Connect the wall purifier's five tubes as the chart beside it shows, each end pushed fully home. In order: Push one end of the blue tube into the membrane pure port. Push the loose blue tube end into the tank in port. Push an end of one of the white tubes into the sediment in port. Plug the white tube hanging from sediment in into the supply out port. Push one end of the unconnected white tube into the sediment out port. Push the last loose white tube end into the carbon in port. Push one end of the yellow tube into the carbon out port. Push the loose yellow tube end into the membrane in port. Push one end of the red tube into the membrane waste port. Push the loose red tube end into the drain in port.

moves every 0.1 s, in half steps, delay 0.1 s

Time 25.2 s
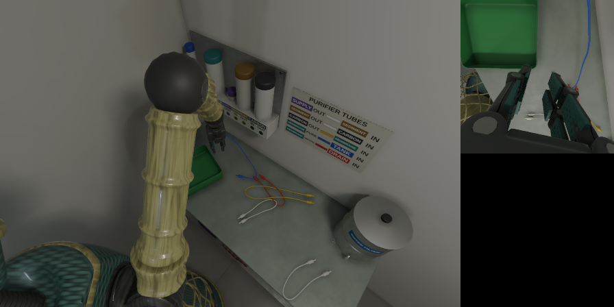C555 R471722414494600505596504529030e473568339

R530558445498462501500
R533562451498462501500
R534566454498462501500
R536568458498462501500
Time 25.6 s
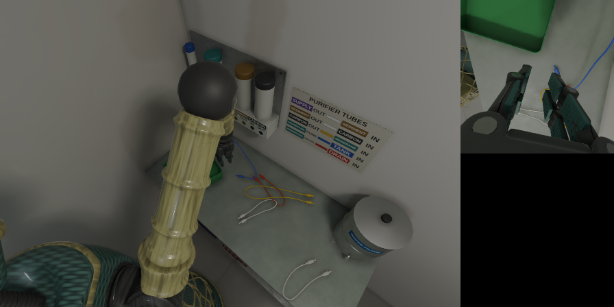C555 R479735403493600502584505555030e487575341

R537568466498464501500
R537568475498464501500
R539570485498462501500
R540570497498462501500
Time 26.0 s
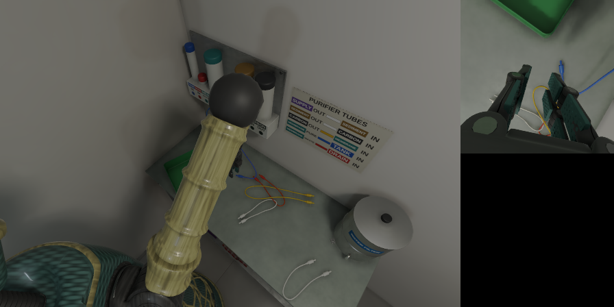C555 R487751398491600499565507576030e500586345

R542570510497462499500
R543570527497462499500
R541568543498464501500
R537560554500470500500
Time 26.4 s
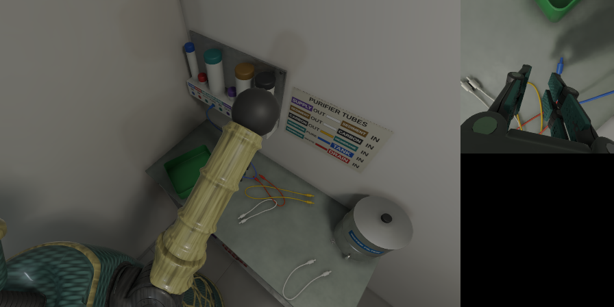C555 R497766403492600494541509591030e511603351

R533548555500476500500
R521530543499482498500
R510516528502490499500
R502504514502496499500
